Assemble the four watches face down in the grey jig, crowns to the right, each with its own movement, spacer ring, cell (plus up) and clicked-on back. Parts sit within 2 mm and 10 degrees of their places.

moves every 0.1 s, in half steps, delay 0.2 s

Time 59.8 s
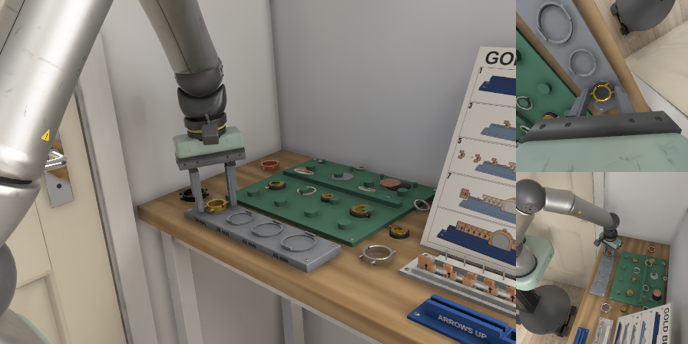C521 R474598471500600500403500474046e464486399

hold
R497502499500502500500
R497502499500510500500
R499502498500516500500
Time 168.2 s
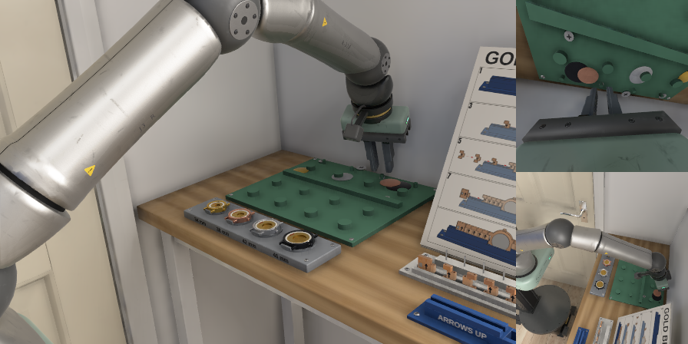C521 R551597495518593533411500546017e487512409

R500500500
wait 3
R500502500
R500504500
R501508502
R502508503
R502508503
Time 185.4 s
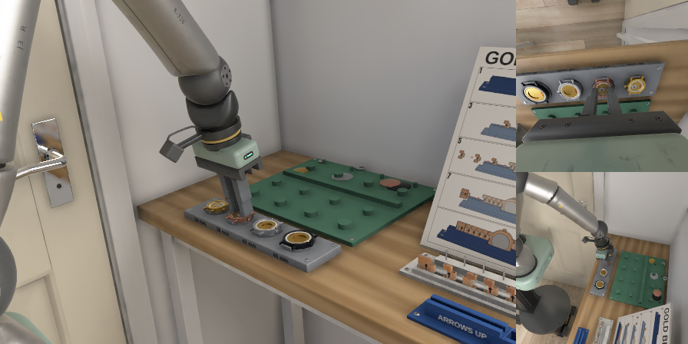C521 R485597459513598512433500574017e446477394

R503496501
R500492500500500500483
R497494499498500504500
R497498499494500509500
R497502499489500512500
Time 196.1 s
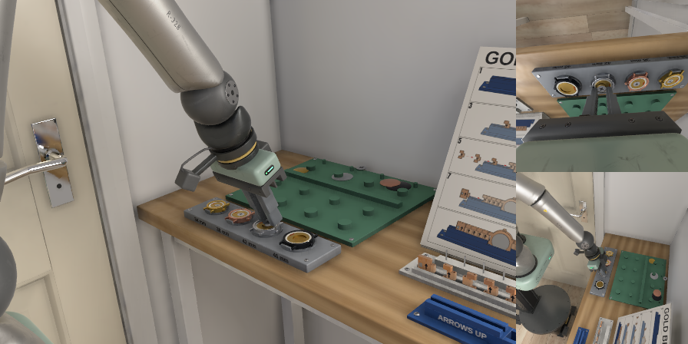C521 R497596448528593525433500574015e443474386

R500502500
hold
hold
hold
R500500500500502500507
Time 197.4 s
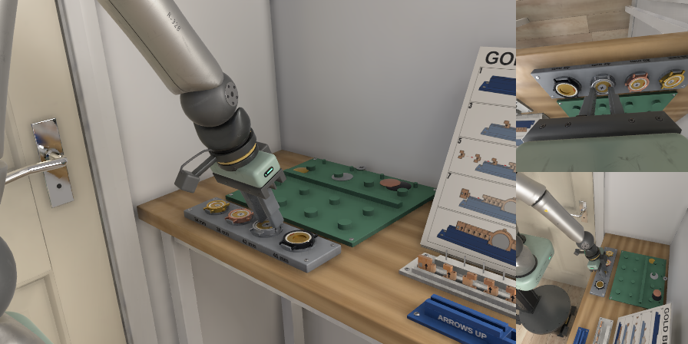C521 R497596448528593525433500575022e443474387

R499498498493500507500
R497502499489500512500
R494502499485500517500
R496502498482500521500
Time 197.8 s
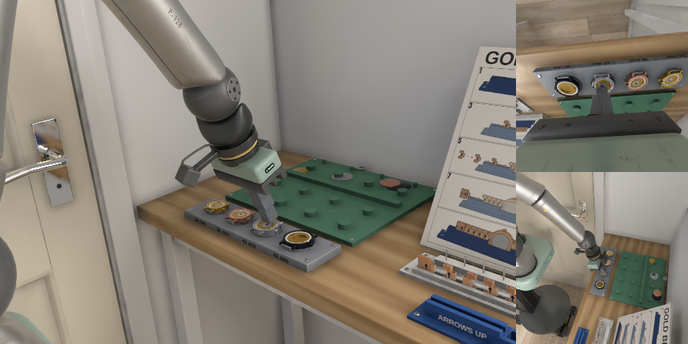C521 R497595448526594523433500575000e443474386

R494502499481500522500
R496502500482500521500e535516513
R497502499483498518500
R498502497487500513500
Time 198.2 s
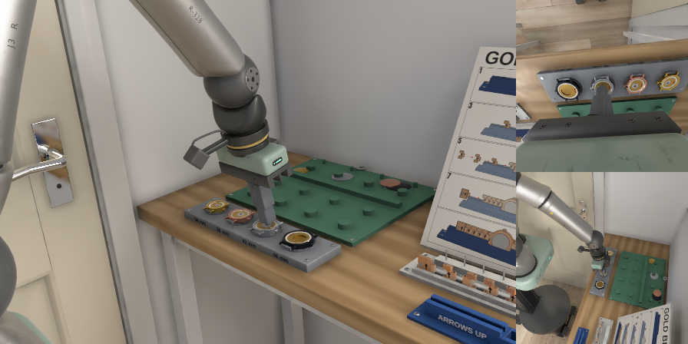C521 R496596447512599510433500575000e449476389

R497502499492500510500
hold
R500500500498500501500
R498502501
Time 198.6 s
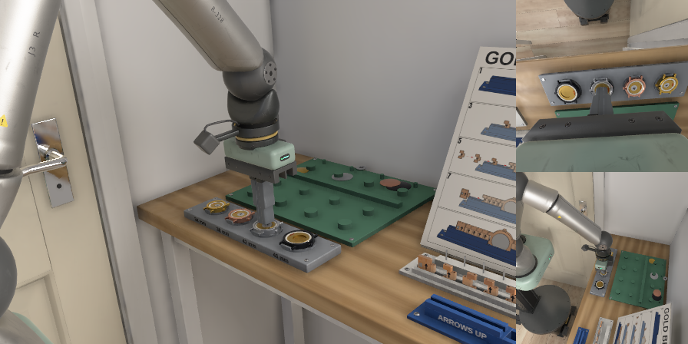C521 R495596447501600501433500574000e454479391

R500504500
R502508499
R500510500
R500510500
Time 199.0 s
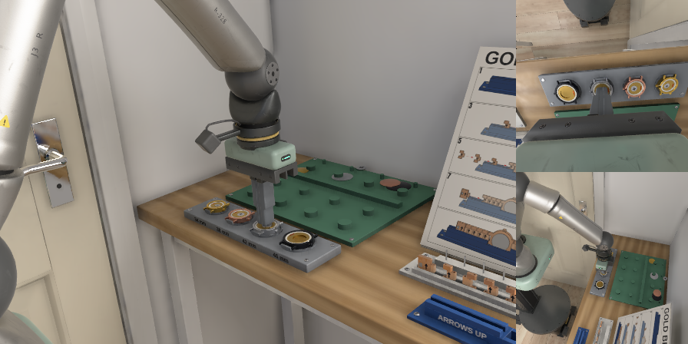C521 R495596447500600500433500574000e455479392

R500510500
R500512500
R500514500
hold
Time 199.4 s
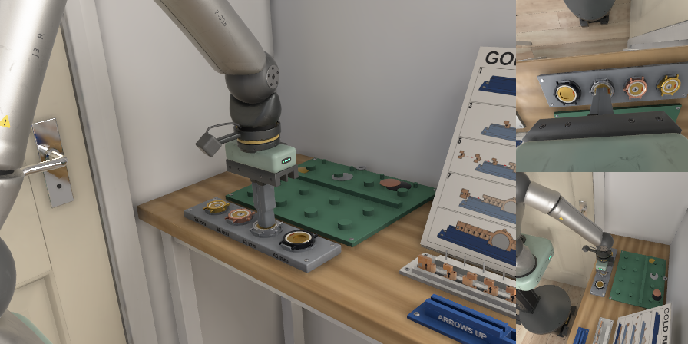C521 R495597447500600500433500574000e455479392

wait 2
R500510500
R500504500
R501494502
R505482508502500499527
R517472522503500498500
R530472540504500495500
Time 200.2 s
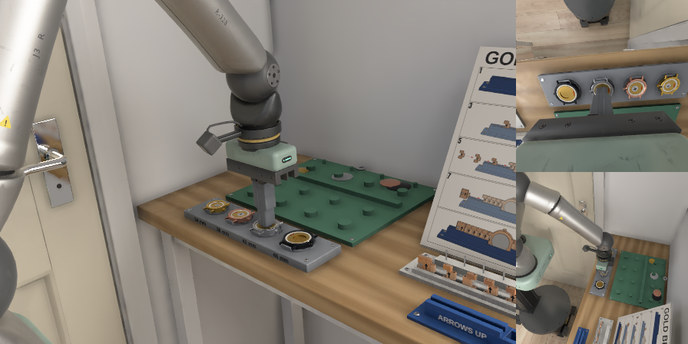C521 R496596448500600500433500574000e455479392

R545478559506500491500
R557482573510500489500
R565488582511500488500
R567492585511500488500
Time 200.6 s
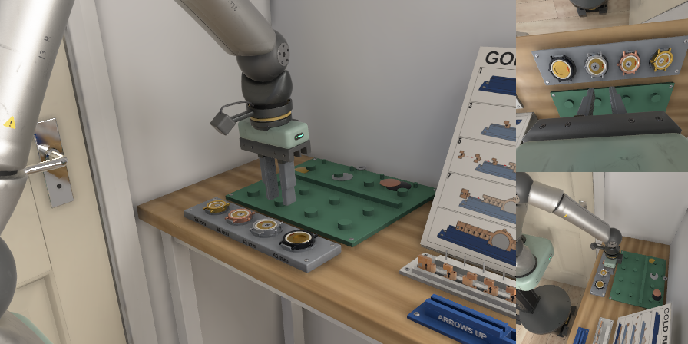C521 R503591458505600504433500574027e456480394

R568496587513500487500
R568498587514500484500
R568502587515500483500
R566506588515500483500
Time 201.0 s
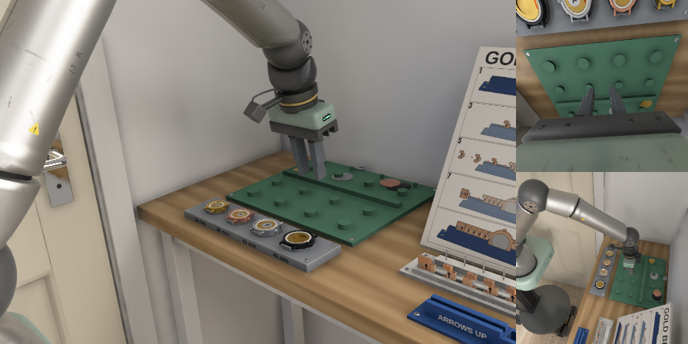C521 R518589477514598513433500574027e463488403

R570510586515500483500
R564514585515500486500
R557520573513500487500
R548524560513500487500
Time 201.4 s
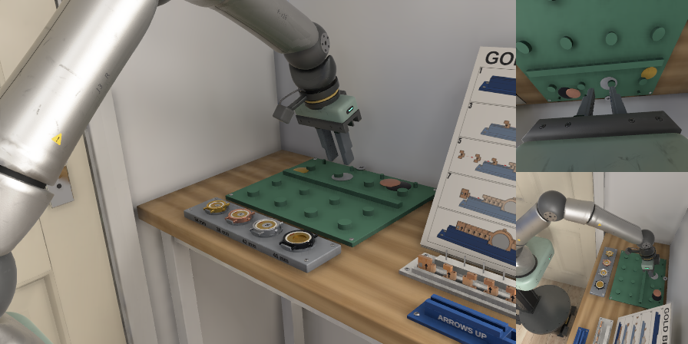C521 R533590496526594523433500574027e469498413

R534522542511500488500
R521520525508500490500
R509516513505500492500
R503510505504500495500
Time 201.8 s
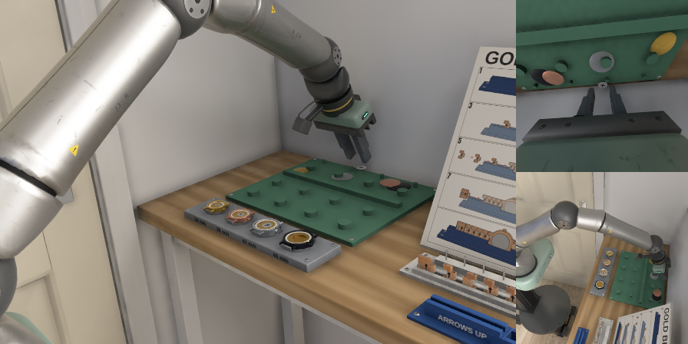C521 R542595507533589530433500574027e473508421

R501506502
R502502499
hold
hold
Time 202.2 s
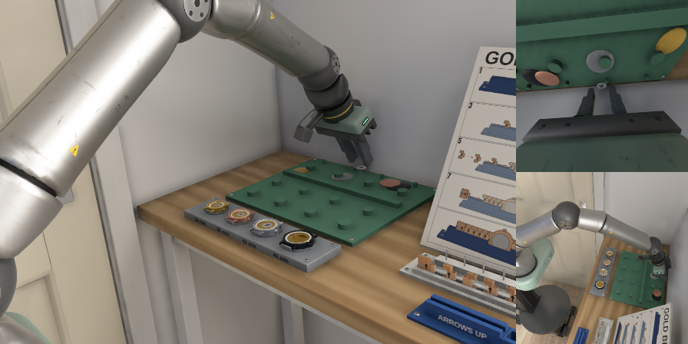C521 R543597509536588532433500574027e473510423

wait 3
R500502500
R501504502
R502508503500498500500
R502508503
R504508502
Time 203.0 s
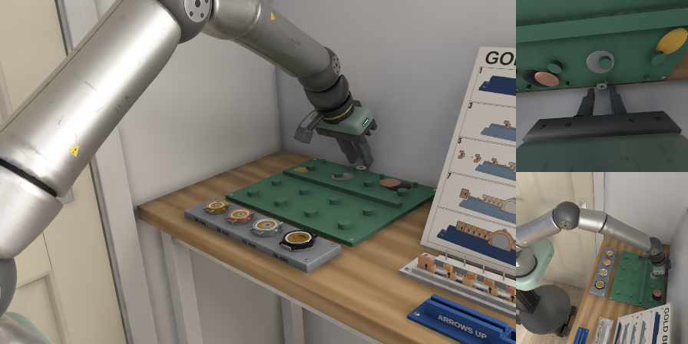C521 R543598509536588532433500574027e473510423

R504506502
R504506502
R502504503
hold
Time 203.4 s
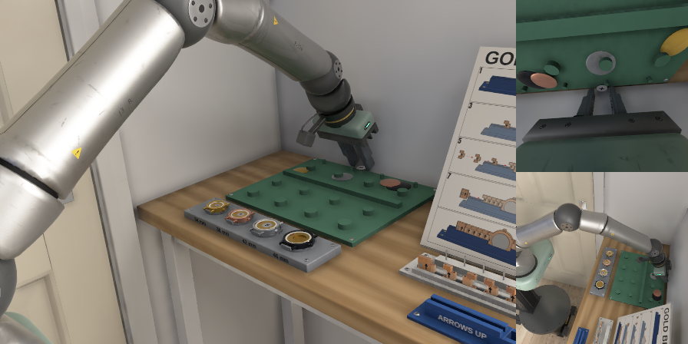C521 R544599509536588533432500574027e474511423

hold
R499500498500500500490
hold
R500500500
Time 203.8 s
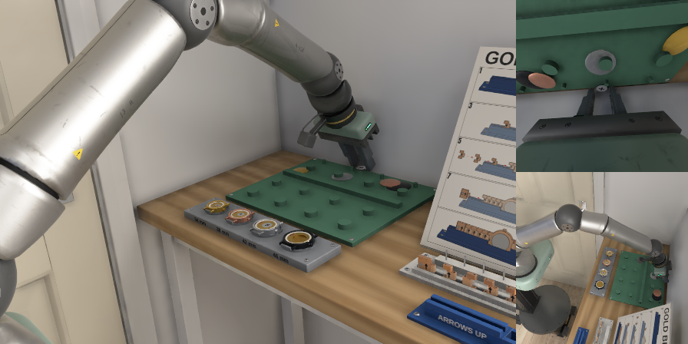C521 R544600510536588533432500574027e474512424

hold
R500500500500500500497
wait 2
R500496500
R500490500
R499480498
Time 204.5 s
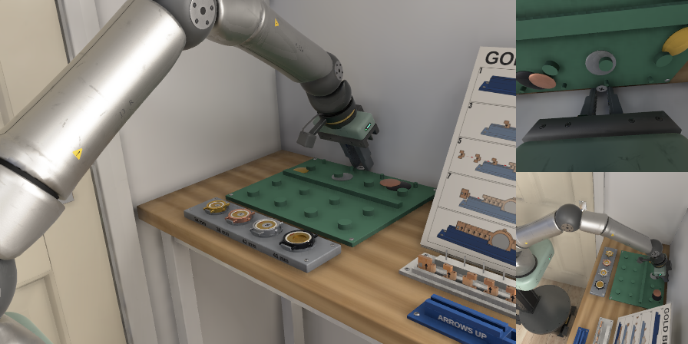C521 R544600510536588533432500574019e474512424

R497474492
R490470478
R481470463
R470472443
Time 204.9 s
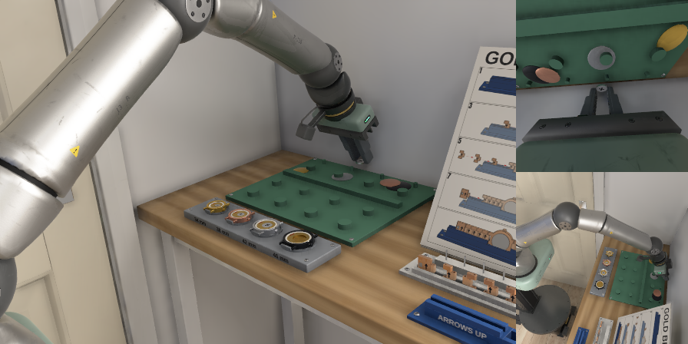C521 R544595508536587533432500574019e474510422

R465476423
R460480412
R456486409
R456490409
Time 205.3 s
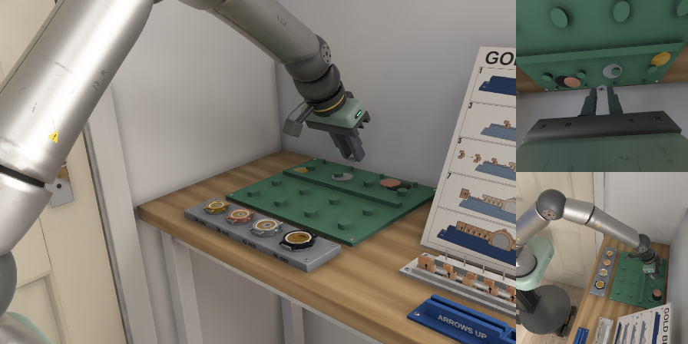C521 R537589494536587533432500574019e468497413

R458494408
R458498408
R455500408
R455502408
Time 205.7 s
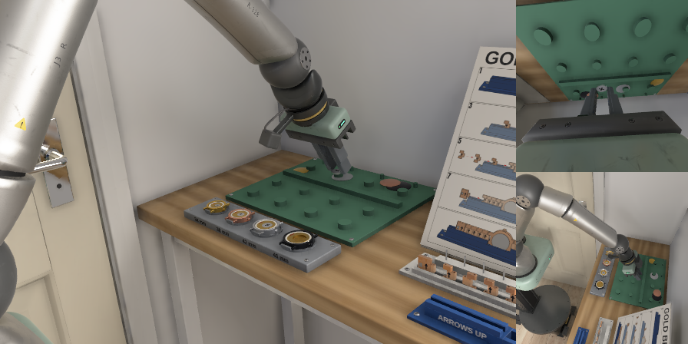C521 R527588474536587533432500574019e460484400

R458504408
R459508410
R459512414
R464516426
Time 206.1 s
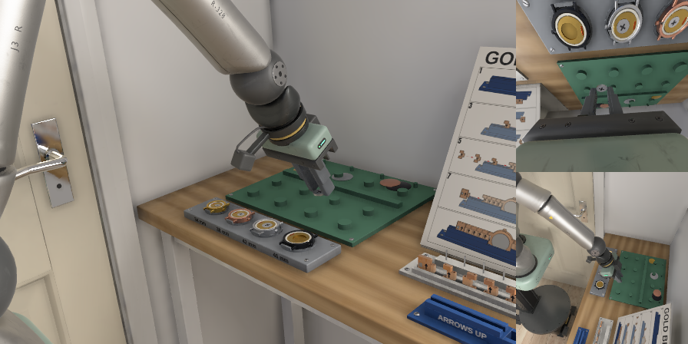C521 R517588453536587533432500574019e451476387

R470518438
R479518456
R489518472
R494514487
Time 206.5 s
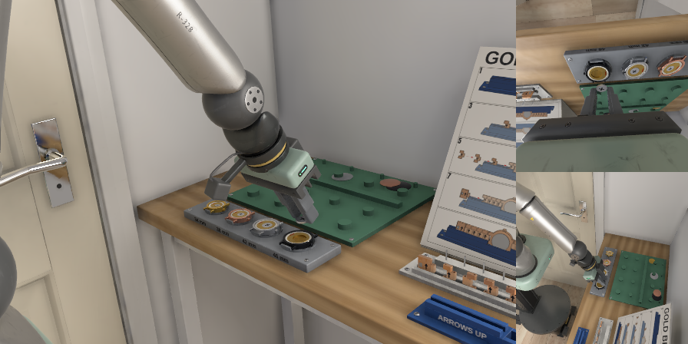C521 R510592438536587533432500574019e445473378

R497510495
hold
R502502499
hold
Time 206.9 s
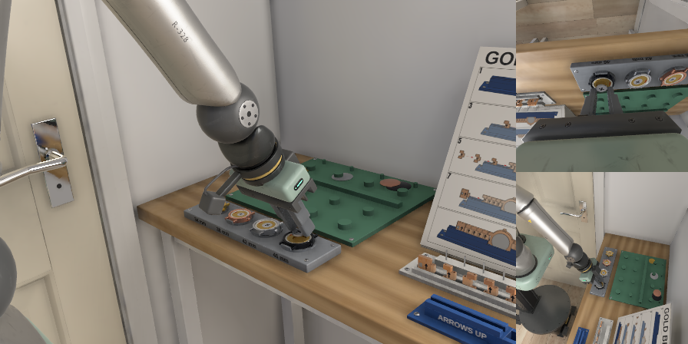C521 R509594435536587533432500574019e445473377

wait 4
R500502500500502500500
hold
R498504501
R500504500
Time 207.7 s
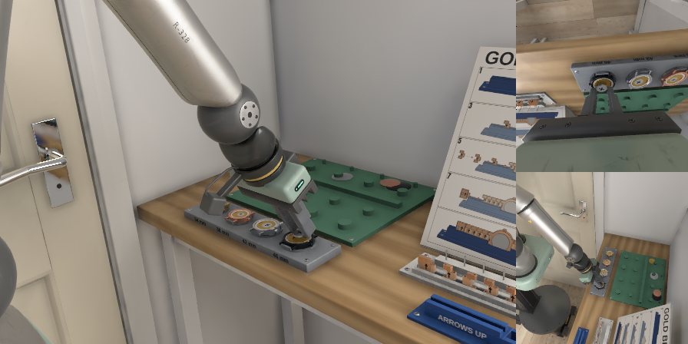C521 R509595435536587532433500574019e445473378

R498504501
R498504501
R500504500
hold
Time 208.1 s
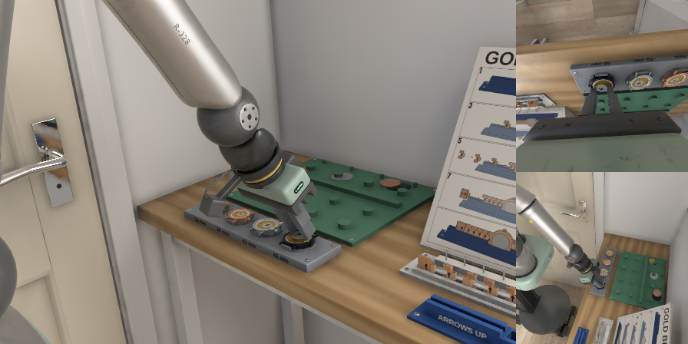C521 R509595435536587532433500574019e446473379

hold
R500502500
hold
R500500500
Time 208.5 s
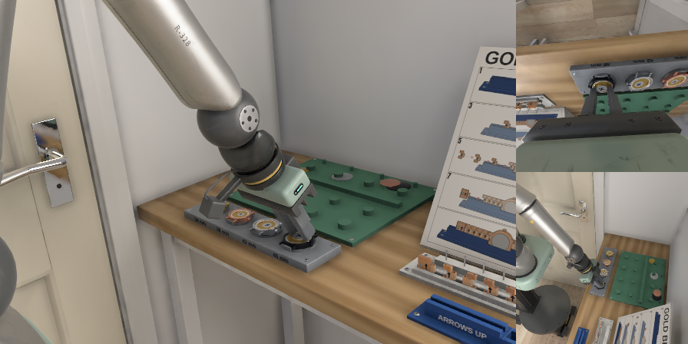C521 R509596435536587532433500574019e446473379

R500500500500500500507
hold
hold
hold
hold
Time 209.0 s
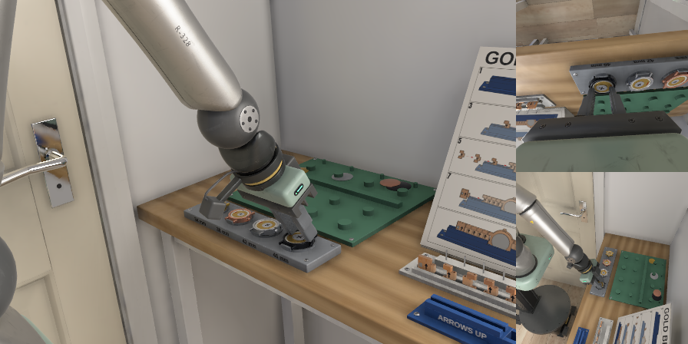C521 R509596435536587532433500574026e446473379

hold
R500496500
R500492500498500501474
R500494500496500505500
R500498500492500510500
R497502499486500516500
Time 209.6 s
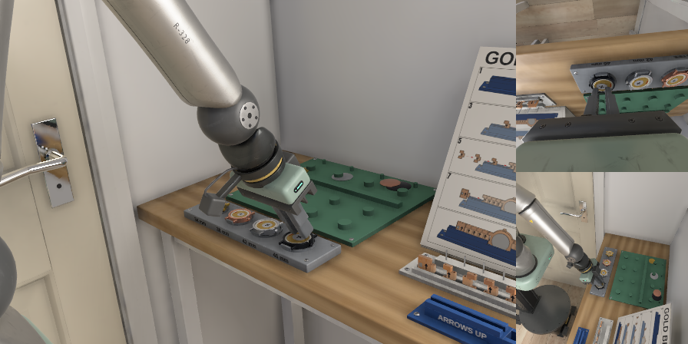C521 R508595435535588532433500574000e445473379

R494504499481500522500e525508503
R496504498477500527500
R498502497475500528500
R494502499476500525500
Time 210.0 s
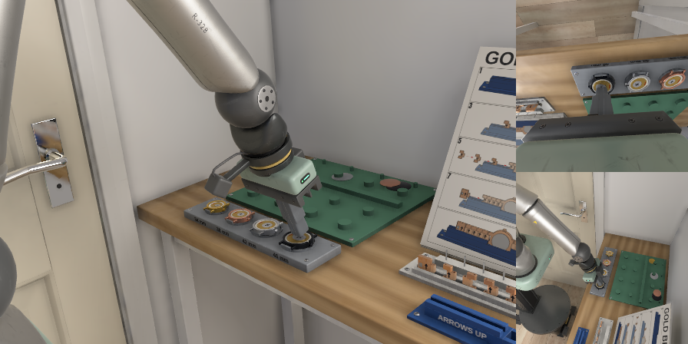C521 R508595435523595521433500574000e449474379

R494502499477500524500
R498502497483500518500
R499502498489500512500
R497502499494500506500
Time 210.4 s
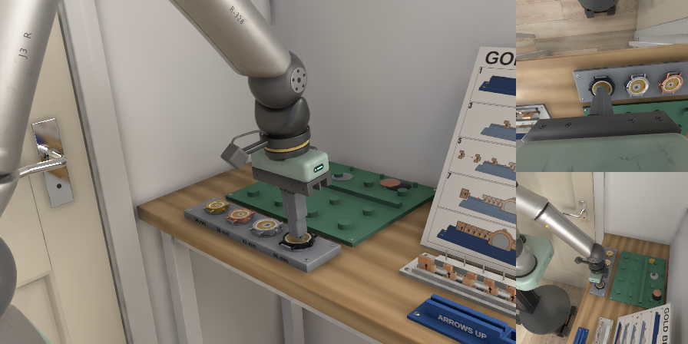C521 R507596435504600504433500574000e457477383

R500502500
R502502499
R500504500
R500506500
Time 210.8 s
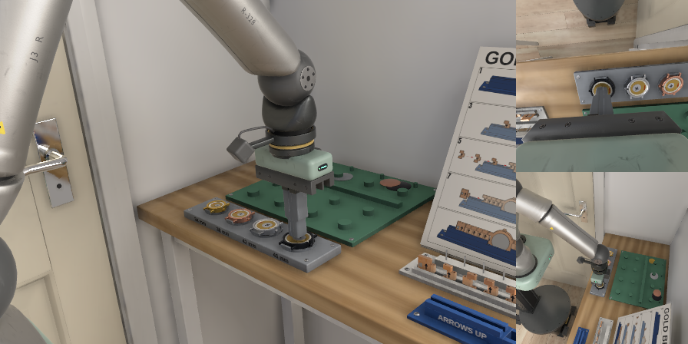C521 R507596434500600500433500574000e459479384

R500508500
R500510500
R500512500
R500514500
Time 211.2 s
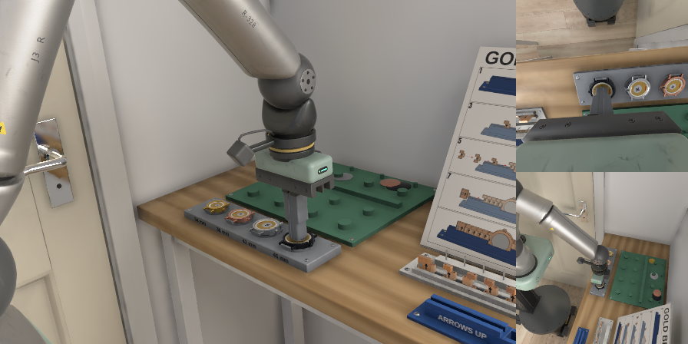C521 R507597434500600500433500574000e460479385

R500514500
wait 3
R500510500
R501504502
R500492504
R500480512500500500540
R503472531500502500500
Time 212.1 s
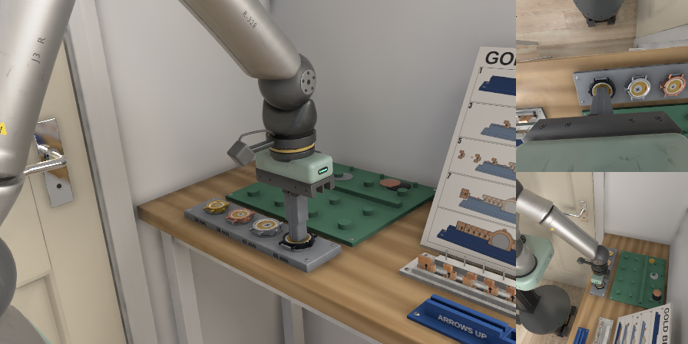C521 R507597434500600500433500574000e460479385

R506474553
R508480578500502500500
R507484596500504500500
R509488606500504500500
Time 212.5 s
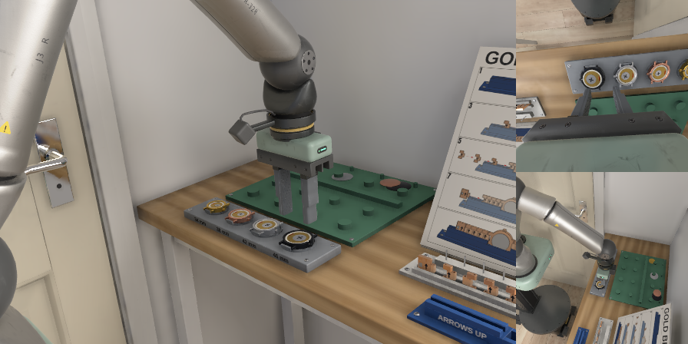C521 R508592443500600500434500575040e460480387

R510492608502504499500
R510496608502506499500
R508500609500506500500
R508504609500506500500
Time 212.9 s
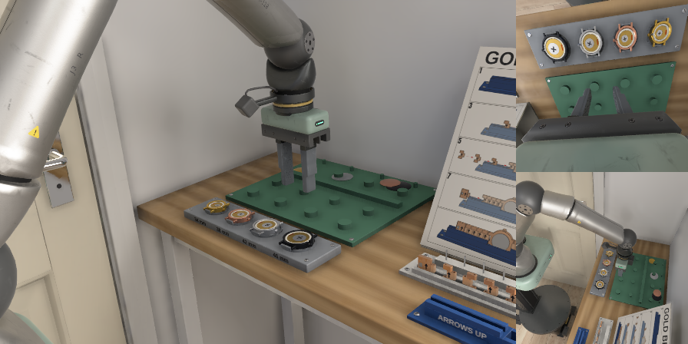C521 R510589467500600500436500577040e465486398

R510508608
R510512608502504499500
R511516605502506499500
R507520593502506499500
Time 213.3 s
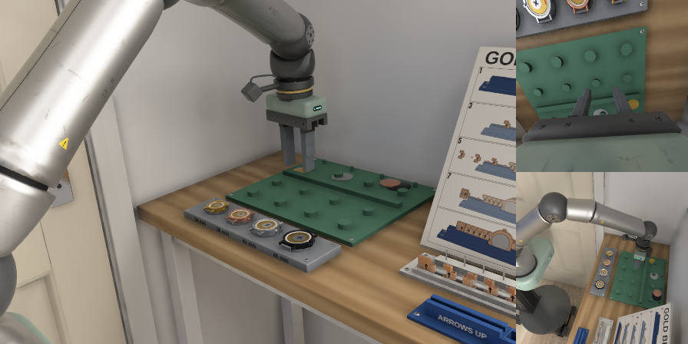C521 R512590491500600499439500579040e470499414

R508524578502504499500
R505524556502502499500
R504524536502502499500
R503516515500502500500
